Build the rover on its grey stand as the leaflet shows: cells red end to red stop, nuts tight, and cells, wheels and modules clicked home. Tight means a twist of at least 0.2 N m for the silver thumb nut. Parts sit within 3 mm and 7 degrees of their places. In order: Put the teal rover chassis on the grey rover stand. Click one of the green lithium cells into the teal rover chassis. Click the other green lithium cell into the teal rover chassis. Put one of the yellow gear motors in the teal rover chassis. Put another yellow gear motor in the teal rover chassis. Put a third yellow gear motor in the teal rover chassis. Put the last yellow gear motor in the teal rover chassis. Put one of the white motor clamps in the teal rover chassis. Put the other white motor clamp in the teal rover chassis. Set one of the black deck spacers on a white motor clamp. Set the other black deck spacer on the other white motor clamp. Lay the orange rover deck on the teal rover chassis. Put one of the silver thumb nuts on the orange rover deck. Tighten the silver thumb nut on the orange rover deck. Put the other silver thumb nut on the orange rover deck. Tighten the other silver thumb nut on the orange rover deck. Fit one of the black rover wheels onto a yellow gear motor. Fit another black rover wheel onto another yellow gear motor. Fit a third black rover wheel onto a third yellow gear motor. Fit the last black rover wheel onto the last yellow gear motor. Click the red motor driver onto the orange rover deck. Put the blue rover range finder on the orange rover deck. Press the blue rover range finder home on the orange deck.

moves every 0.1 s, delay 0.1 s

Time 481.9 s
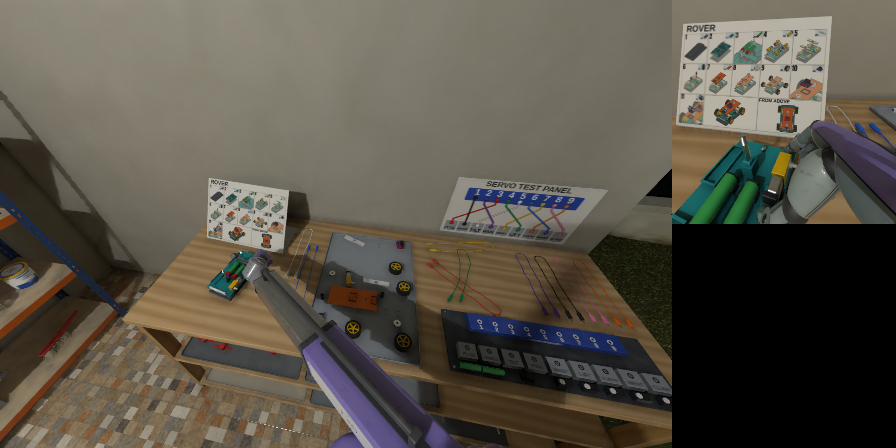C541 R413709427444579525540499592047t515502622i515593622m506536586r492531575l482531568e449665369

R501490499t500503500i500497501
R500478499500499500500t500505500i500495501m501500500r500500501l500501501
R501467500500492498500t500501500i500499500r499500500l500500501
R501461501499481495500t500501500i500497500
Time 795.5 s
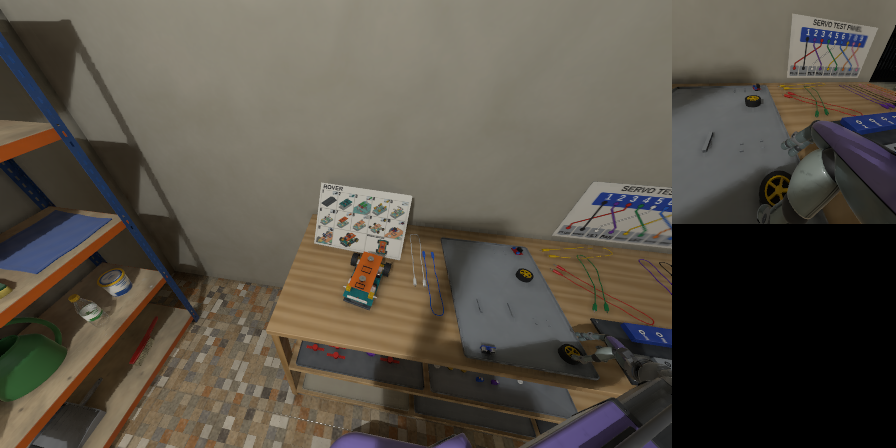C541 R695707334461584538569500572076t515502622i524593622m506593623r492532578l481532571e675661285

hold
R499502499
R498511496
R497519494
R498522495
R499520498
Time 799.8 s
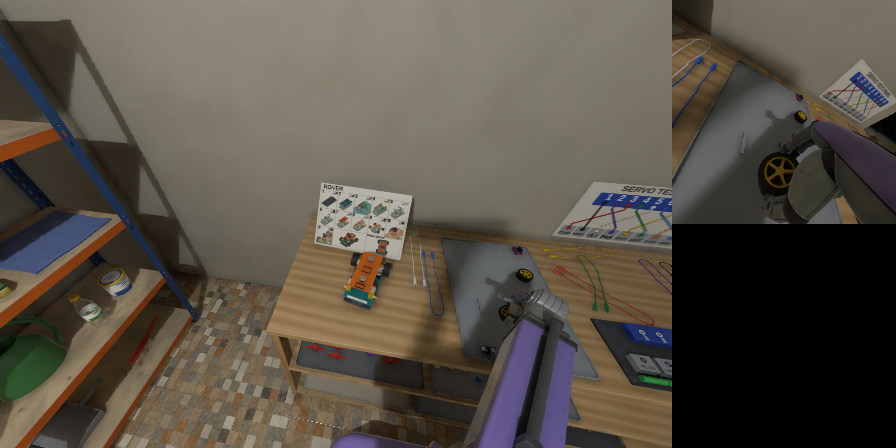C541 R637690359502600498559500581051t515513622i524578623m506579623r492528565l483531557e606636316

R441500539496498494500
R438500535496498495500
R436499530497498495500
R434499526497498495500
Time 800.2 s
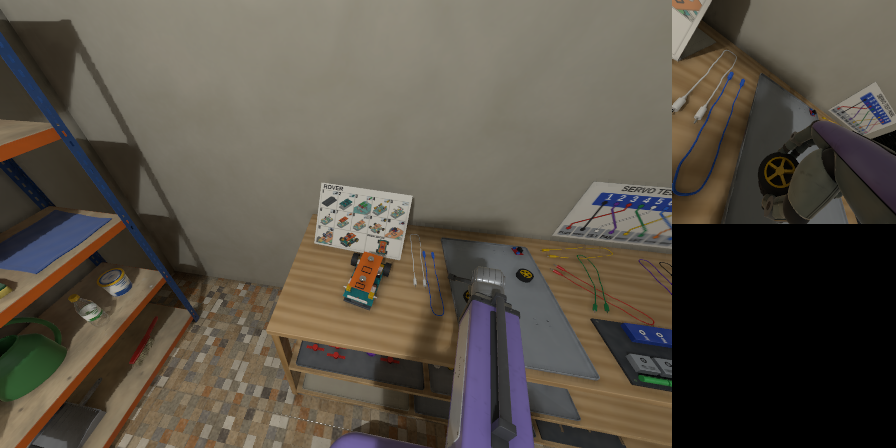C541 R613690373511599492557500582051t515513622i524578623m506579623r492528565l483531557e584637329

R431500520496498495500
R430500515496498495500
R429500510496498494500
R430500504496498494500
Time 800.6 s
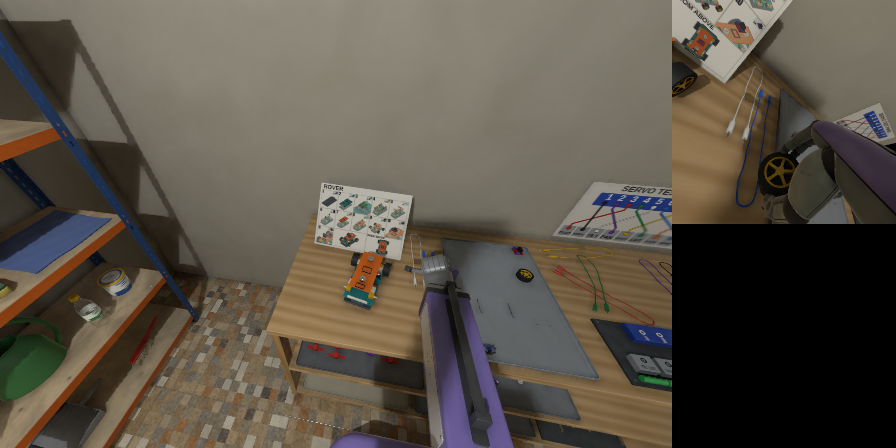C541 R585690380520597487555499583051t515513622i524578623m506579623r492528565l483531557e559637336

R430500498495498494500
R431500492495498494500t503528493m500484497r500501498
R431500486495498494500
R433500481494497493500
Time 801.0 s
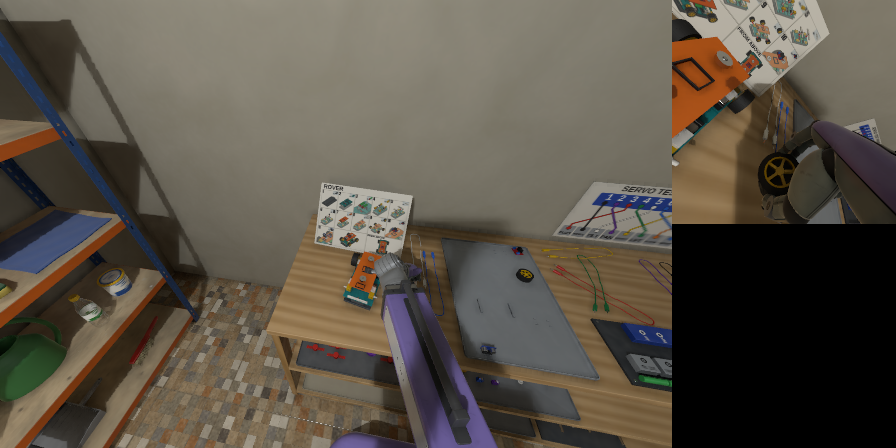C541 R557690378530594482553499585051t516513623i524578623m506579623r492529564l483531557e533638336

R434500474493497492500
R437500469493497491500
R438500480494497491500
R437500501494498491500
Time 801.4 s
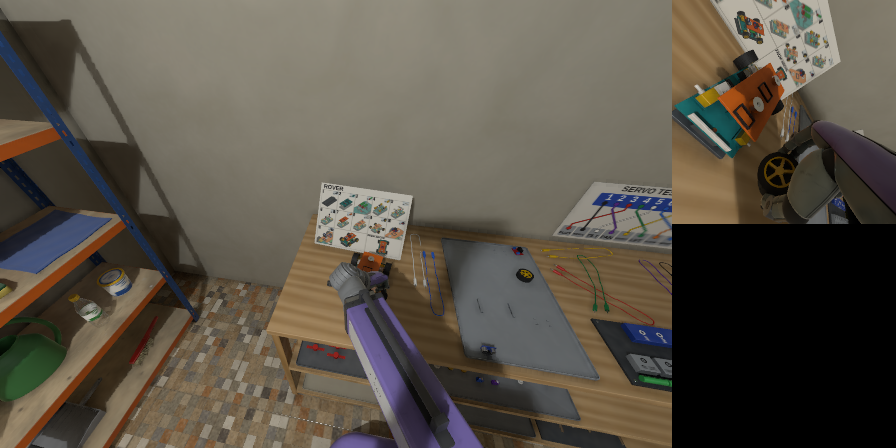C541 R531690368544587477549498587051t516513623i524578623m506579623r492529564l483531557e508640330

R436501518493498491500
R435501524493498492500t501528493
R434502526493498491500
R436503527494497491500
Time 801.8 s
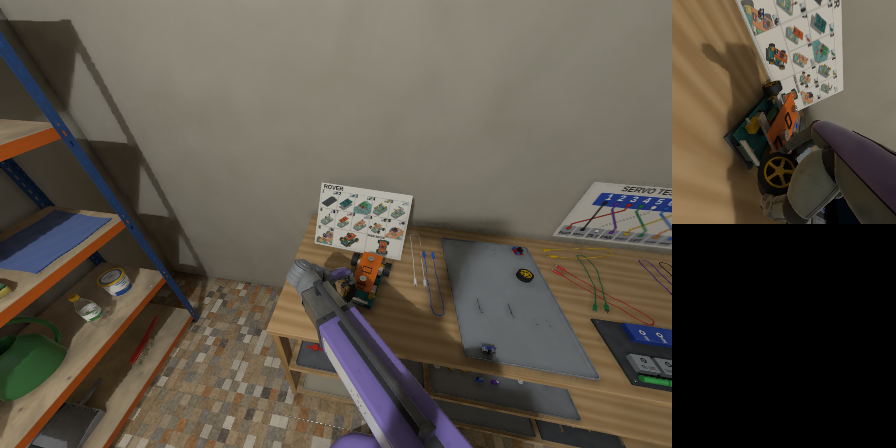C541 R505690376556578472547499588051t516513623i524578623m506579623r492529564l483531557e480644343

R441511532493497489500
R450521537493496486500
R477531536493496486500
R508538530494497488500
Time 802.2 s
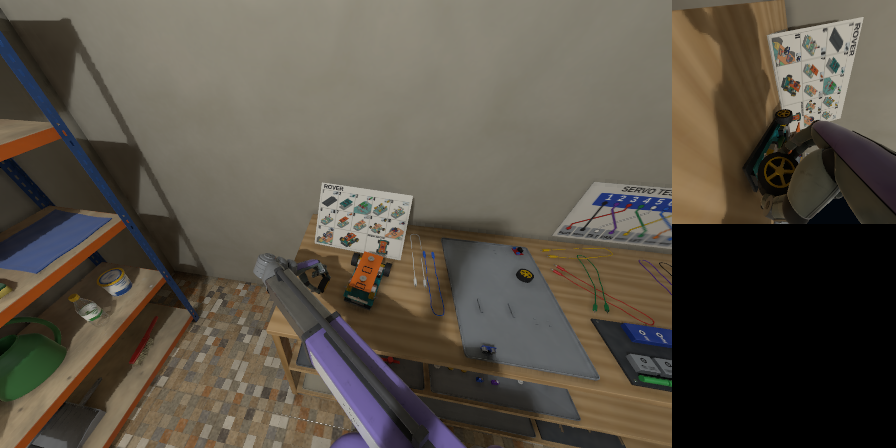C541 R485696392571563468542499591051t516513623i524578623m506579623r492529564l483531557e455656363

R531536520496498492500
R535529512498498495500
R530520507499498497500t500528493
R521512504
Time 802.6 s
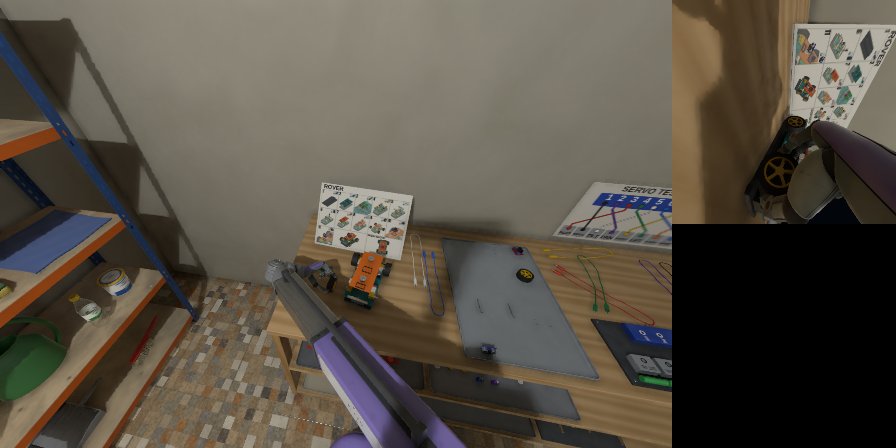C541 R496709399577555467540500592051t516513623i524578623m506579623r492529564l483531557e463670369

R512506502
R505502500500500500500
hold
R501499499
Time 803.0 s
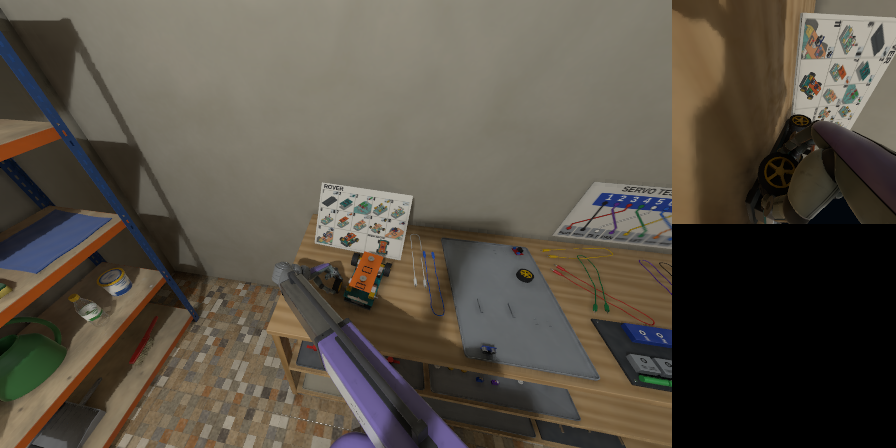C541 R500711397577554467540500592051t515513623i524578623m506579623r492529564l483531557e466673367

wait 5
R502499499
hold
hold
hold
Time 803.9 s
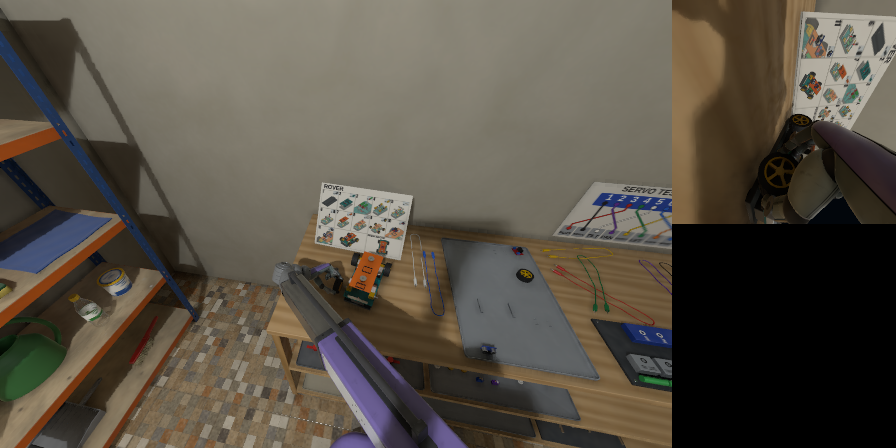C541 R500710399577554467539500592051t515513623i524578623m506579623r492529564l483531557e465672369

hold
R503498501499501498500
R504497503499502497500
R505498504499502497500
R504498502
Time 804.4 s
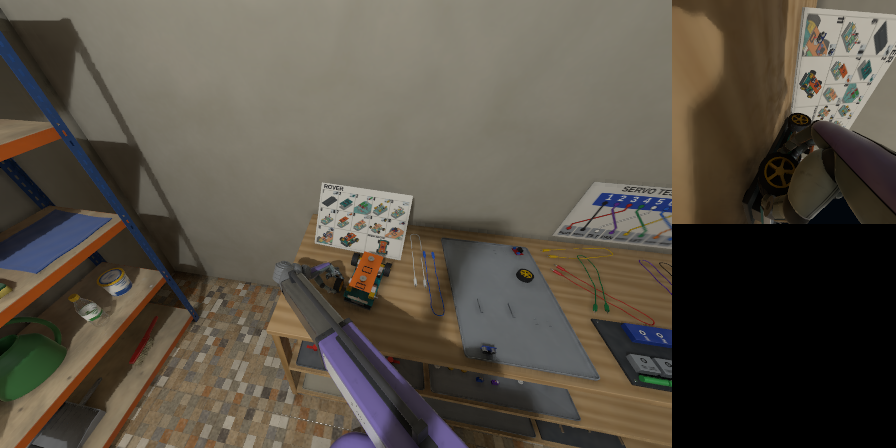C541 R502711398578552465542500591051t515513623i524578623m506579623r492529564l483531557e466674369

R504499499
R504498498
R504499498
R504499498
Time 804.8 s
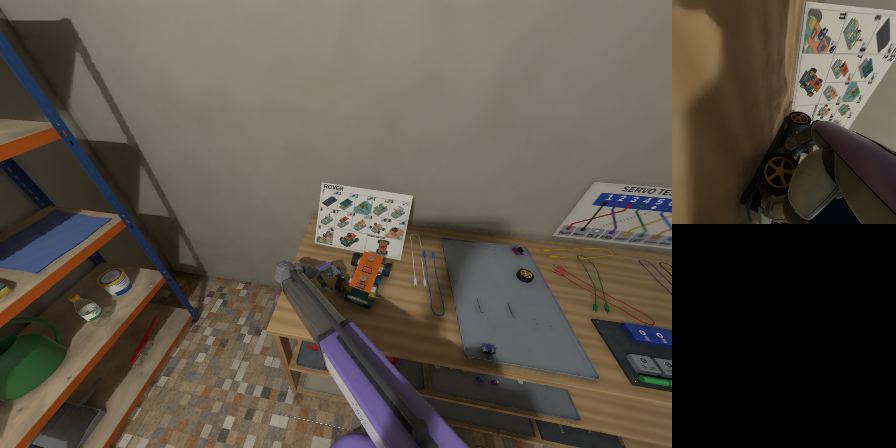C541 R502710400578551465541500591051t515513623i524578623m506579623r492529564l483531557e466673371

R504499498
R504499498
R504499498
R504499498
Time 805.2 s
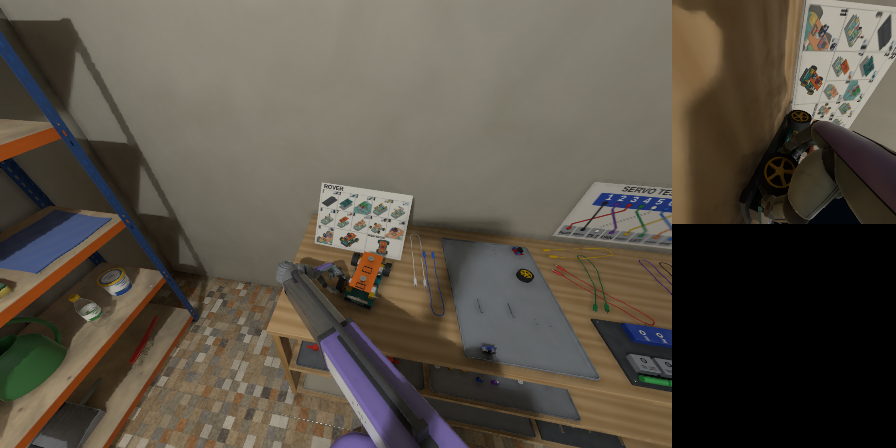C541 R504711397578551464542500591051t515513623i524578623m506579623r492529564l483531557e468674368

R504499498
R505499497
R505499497
R505498498
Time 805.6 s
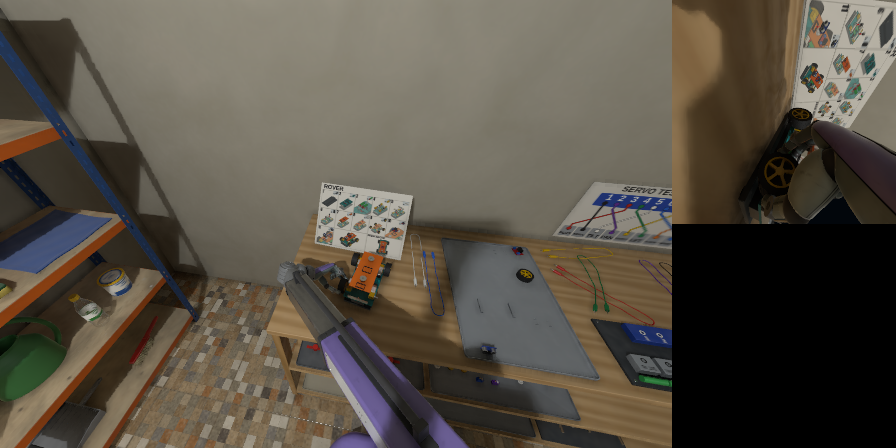C541 R505710399578551465541500591051t515513623i524578623m506579623r492529564l483531557e469673370

R504498498
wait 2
Rt502526494i498486499m499485496
Rt501513498i499493500m500493499r500500499
Rt499500500i500500499m501500500r500500499l499500500
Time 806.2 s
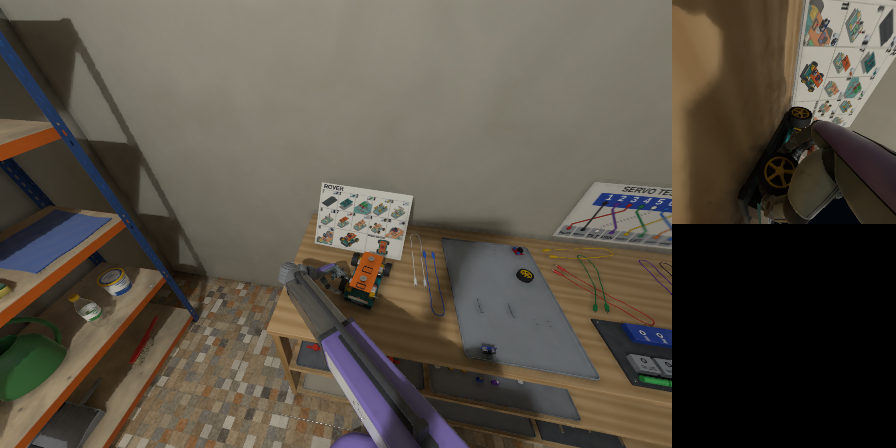C541 R506710399578551465541500591051t516513623i524579623m506579623r492529564l483531557e470673370

R501499499t500499500i500501500m500501500r499500500l499500500
Rr499500500l501500500
Rt500499500i500501500m500501500r500500501l501500500
Rt499499500i500502500m500501500r501500500
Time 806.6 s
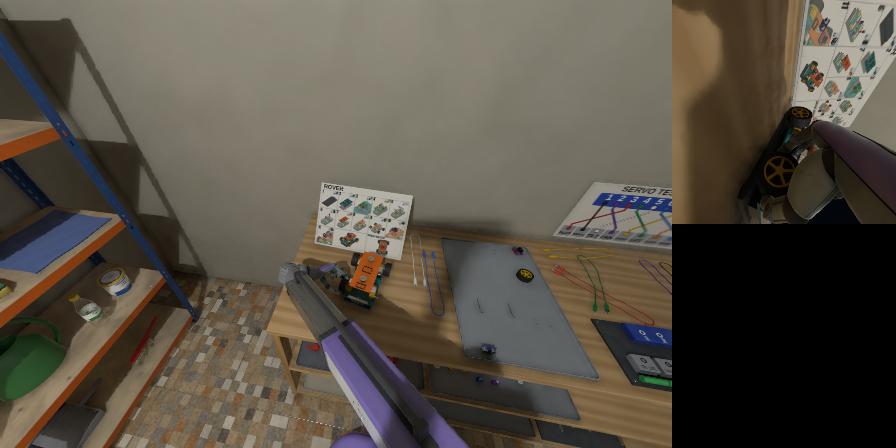C541 R506710399578551465541500591054t516511623i524580623m507581624r492529564l482531556e470673370

Rt499495500i500506500m500506500r500500501l500500502
Rt499493499i500509500m500508499r500501505l500501505
Rt500494499i500509499m500509499r499501506l500500506
Rl500501509
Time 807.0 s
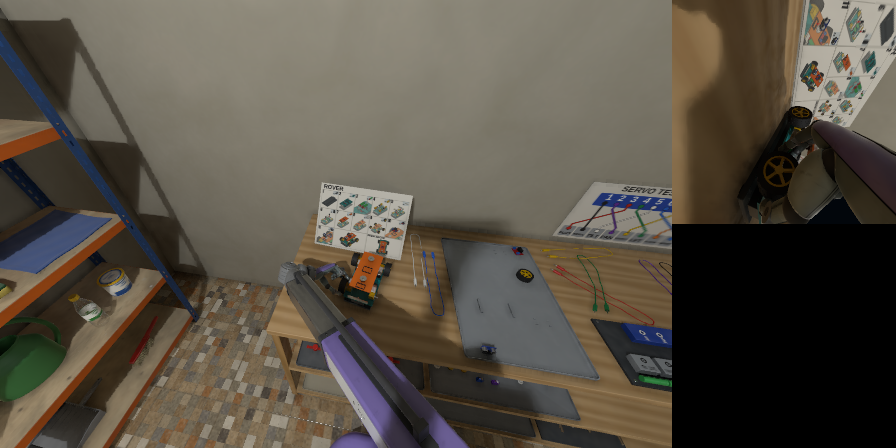C541 R507710396578551464542500591068t515505622i524587623m507588623r492529568l482531560e470673367

Rt500499500i499502500m500502500r500500506l500500505
Rt500501500r500500505l501500506
Rr500501504l501501504
Rr500501503l500501504
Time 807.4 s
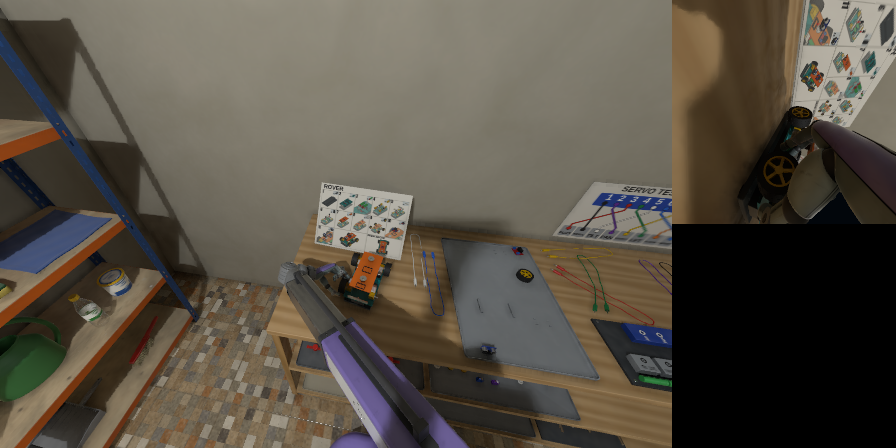C541 R507710396578551464542500591072t515504622i524591623m507591623r492530575l482531567e470673367

R496496501r500501502
R489491505l500501502
R485479507
R487466506
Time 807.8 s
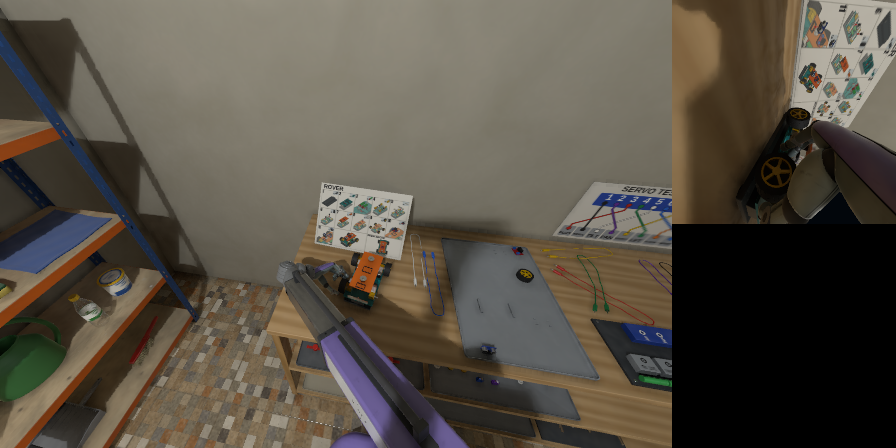C541 R504708397578551464542500591072t515504622i523591623m507591623r492531578l482532570e467670369

R493456502
R498455500
R501459499
R501465499
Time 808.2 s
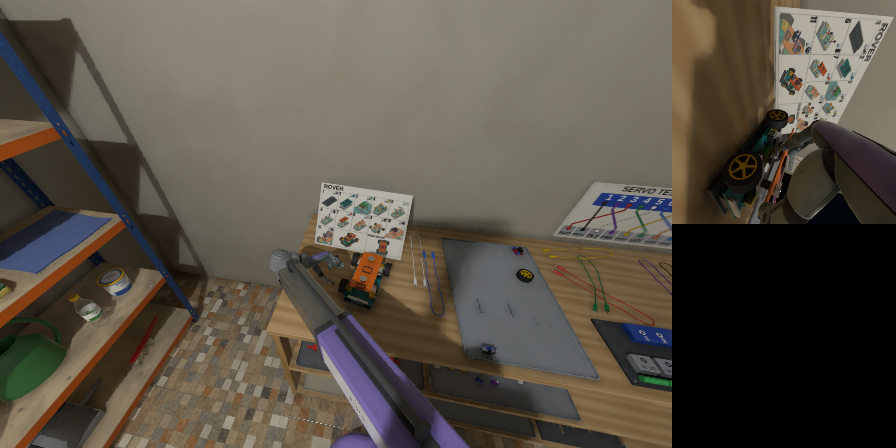C541 R500691401578552465541500591072t515504622i523591623m507591623r492531578l482532570e465655372

R501474500
R501482500
R501489499
R501495499
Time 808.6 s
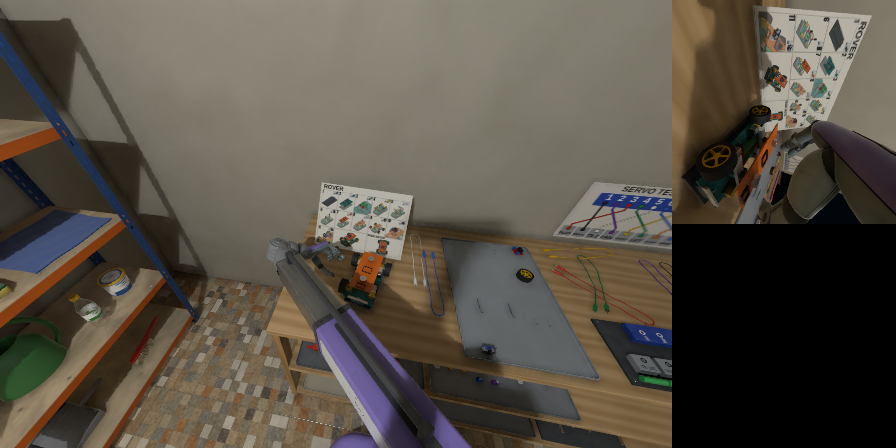C541 R501682399578551465542500591072t515504622i523591623m507591623r492531578l482532570e466649369

hold
hold
hold
B500498500
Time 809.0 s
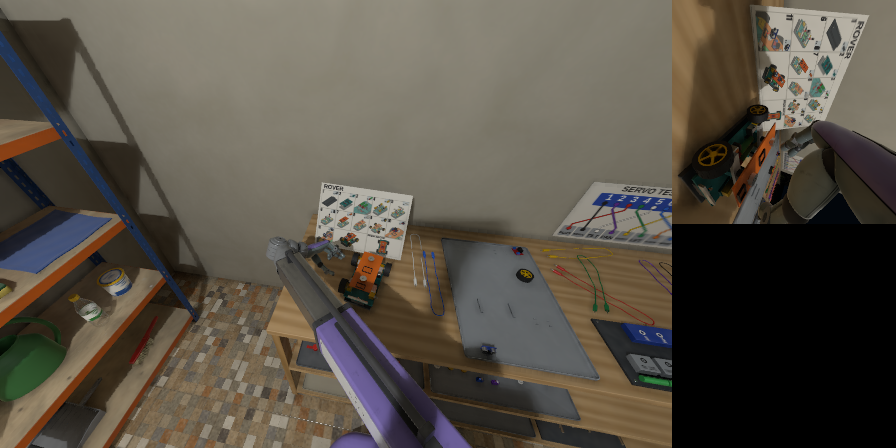C541 R500681401578551465541500591072t515504622i523591623m507591623r492531578l482532570e465648372

B501491500
B502482500
B503473500
B504465500
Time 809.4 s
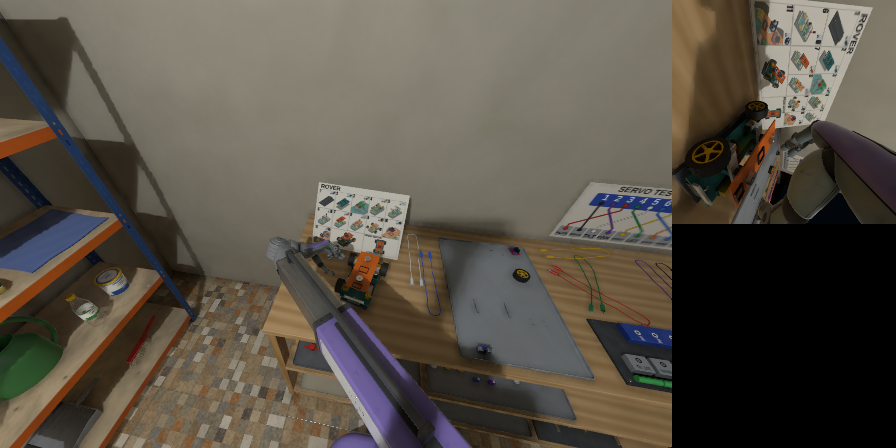C540 R502678396578551465541500591072t515504622i523591623m507591623r492531578l482532570e468645367

B506458500
B506451500
B507444500
B507441500
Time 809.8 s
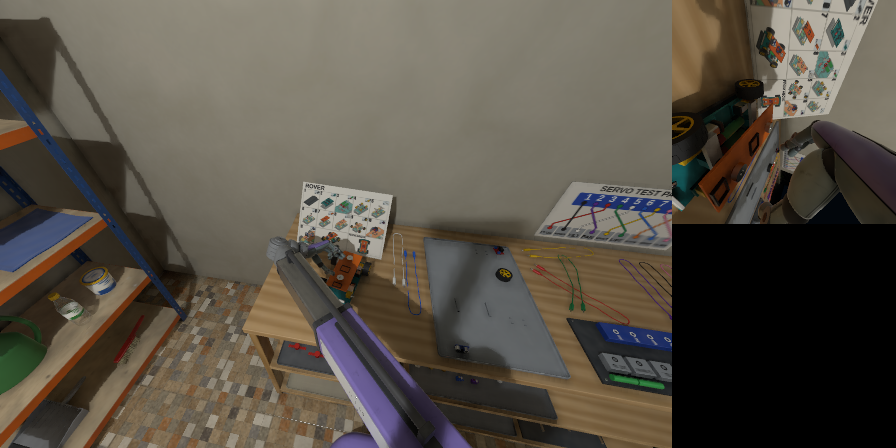C541 R508678401578551464542500591072t515504622i523591623m507591623r492531578l482532570e472645371

B508436500
B508434500
B508432500
B508431499
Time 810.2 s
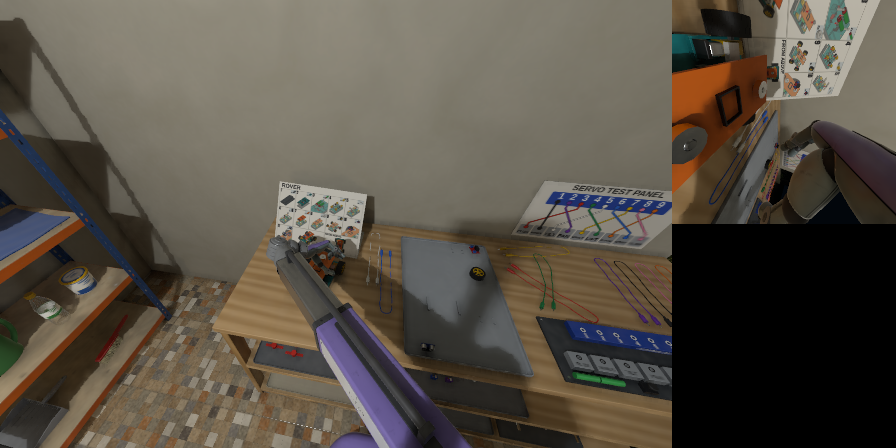C540 R510677402578551464542500591072t515504622i523591623m507591623r492531578l482532570e475644372

B508433499
B508436500
B508439500
B507443500
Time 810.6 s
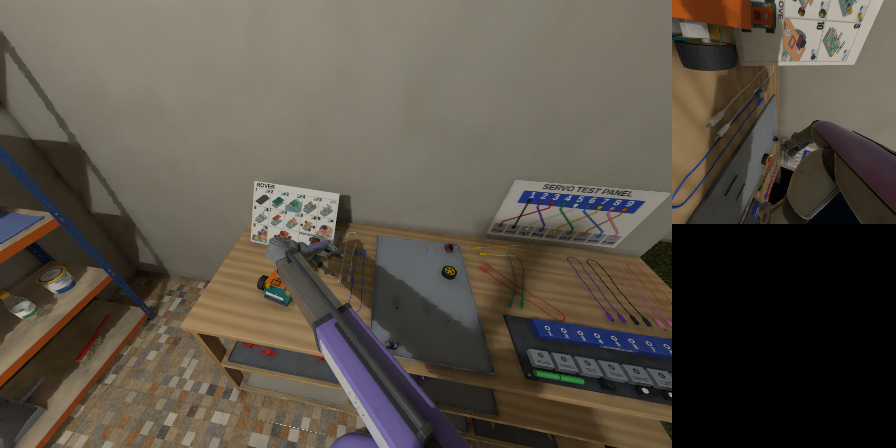C540 R506678400578551464542500591072t515504622i523591623m507591623r492531578l482532570e470645371

B506448500
B505455500
B505462500
B504470500
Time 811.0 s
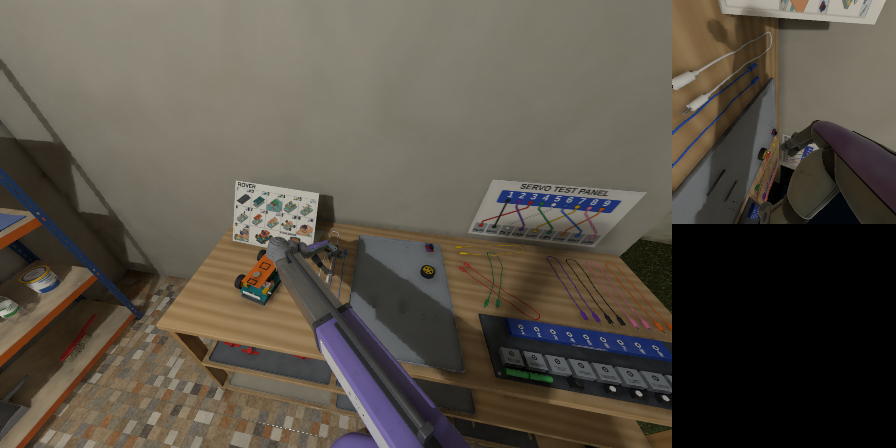C540 R504678402579551465541499591072t515504622i523591623m507591623r492531578l482532570e471646373

B502479500
B501488500
hold
hold
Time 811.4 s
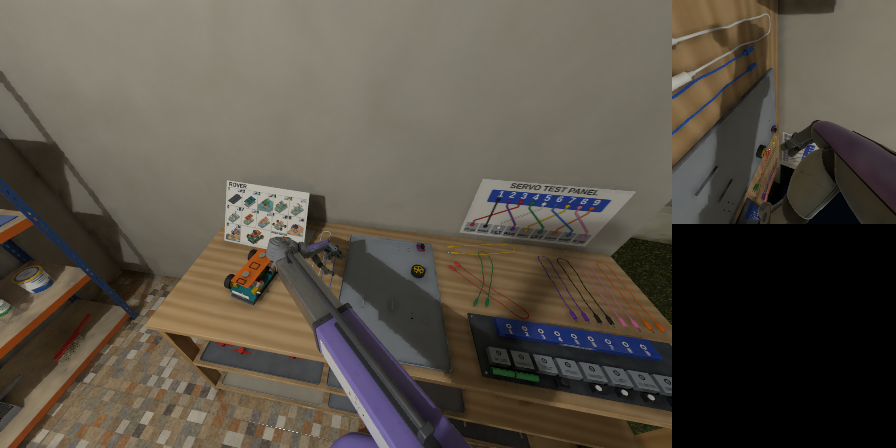C540 R501677401578551465541500591072t515504622i523591623m507591623r492531578l482532570e465644372

hold
hold
hold
hold
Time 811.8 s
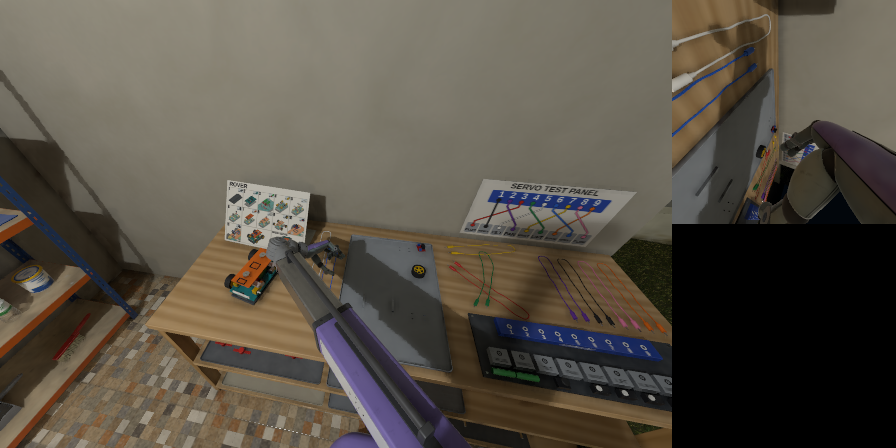C541 R501680399578551465541500591072t515504622i523591623m507591623r492531578l482532570e466647369

hold
R505490500501498502500t500498500i500502499m500502500
R512482501502496503500
R529484505502494506500
R545492509503493507500
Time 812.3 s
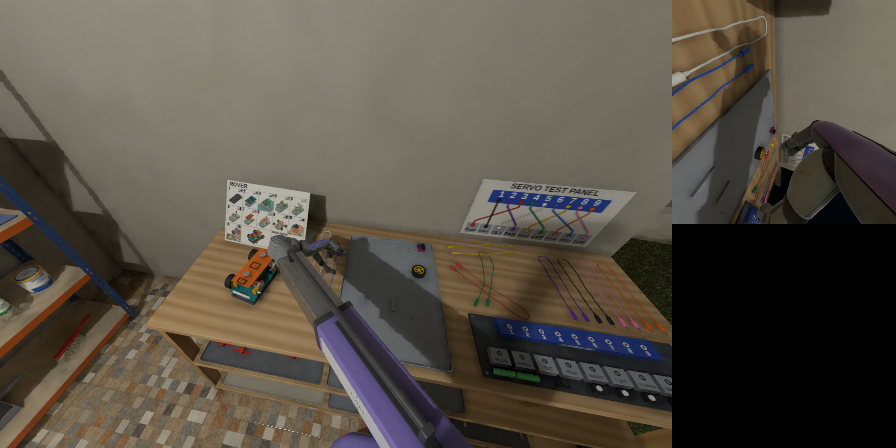C541 R505676400578554468538499593075t515503622i523592622m507593623r492531578l482532570e473642367

R556501511503492508500
R561507513503491508500
R562511513503491508500
R564513514503492508500
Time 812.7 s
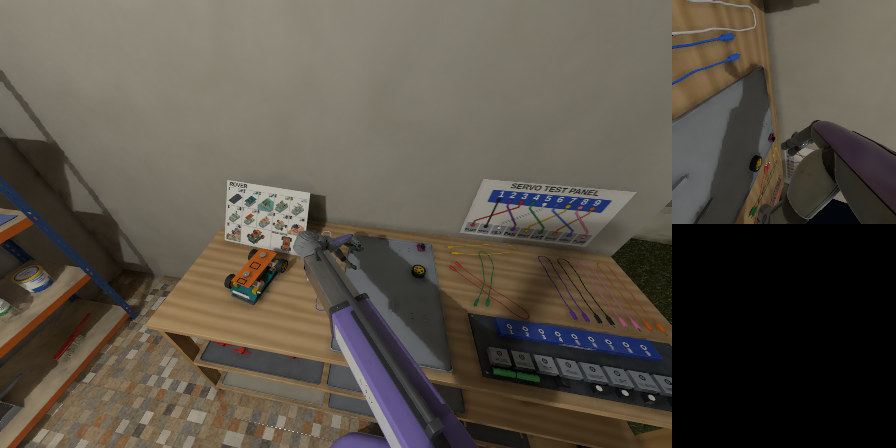C541 R526678405574563479527500596076t515502622i523593622m507593623r492531578l482532570e497640365

R563515513502492508500
R563516513502492507500
R562516513502492507500
R562516513502492508500
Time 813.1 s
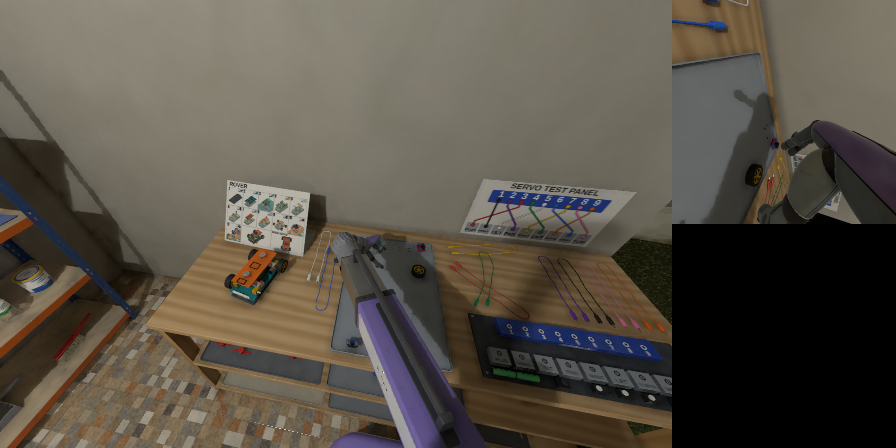C541 R551685411569571488517501599076t515502622i523593622m507593623r492531578l482532570e523643365

R562518514502492508500
R561520513502492508500
R556521512501492508500
R550522510501493507500
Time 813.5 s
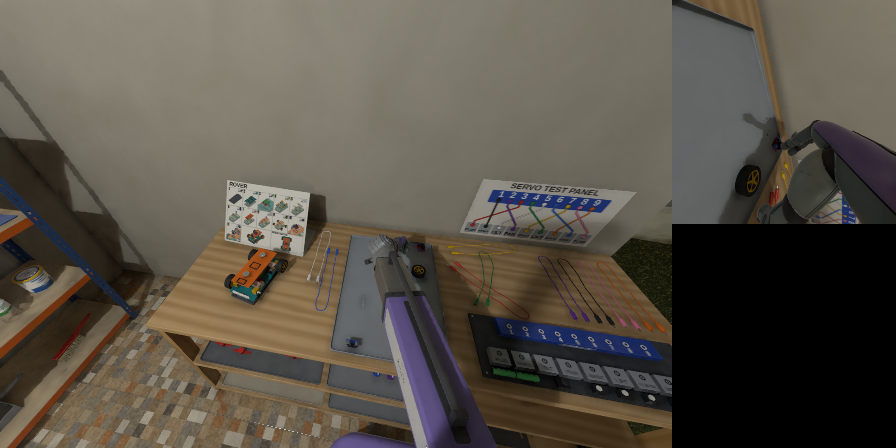C540 R575690420562579496506501600076t515502622i523593622m507593623r492531578l482532570e549644369

R539523508501494505500
R528523506501495504500
R515519503501497503500
R507515500
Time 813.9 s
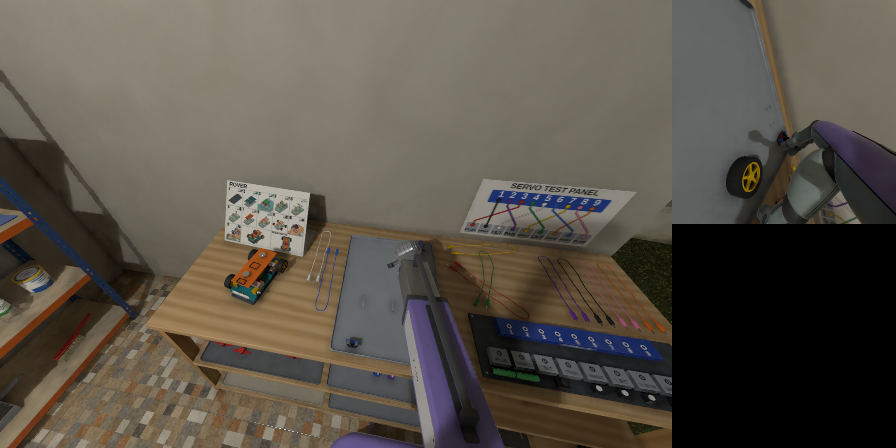C540 R589699423556583501499500600076t515502622i523593622m507593623r492531578l482532570e562650371

R502508499
R501503499500500501500
hold
hold
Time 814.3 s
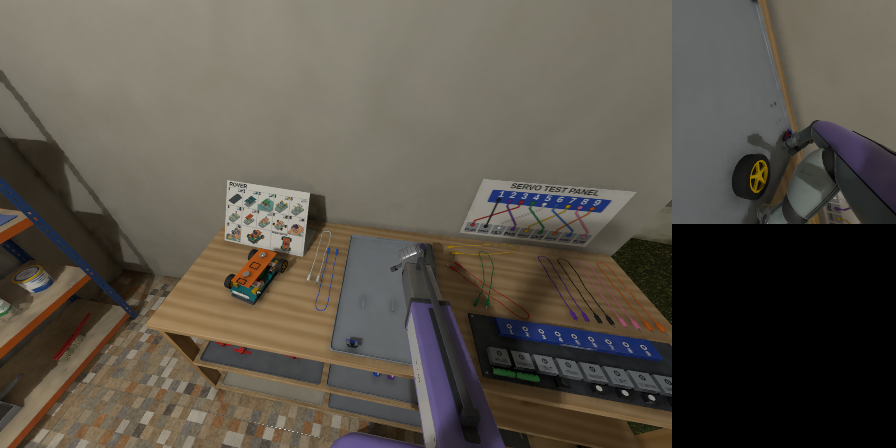C540 R590702423555584501498500600076t515502622i523593622m507593623r492531578l482532570e563652371

hold
R500509496
R500519493
R500524494
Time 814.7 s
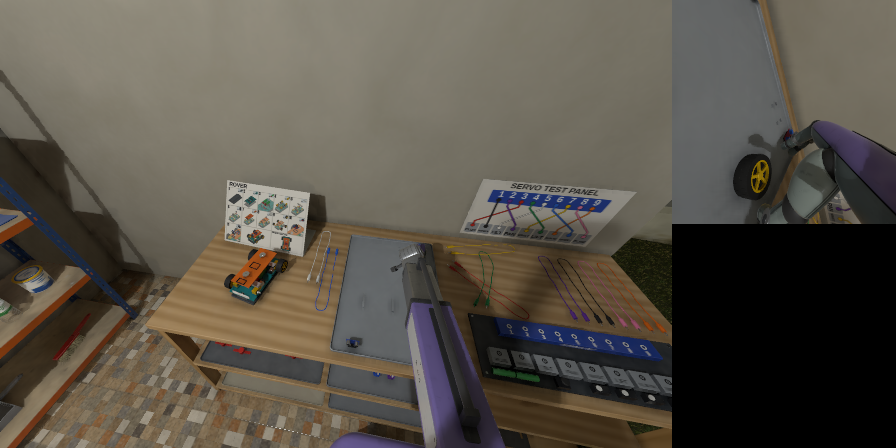C540 R590705423555584501498500600076t515502622i523593622m507593623r492531578l482532570e563655370

R501522497
R501514499
hold
hold
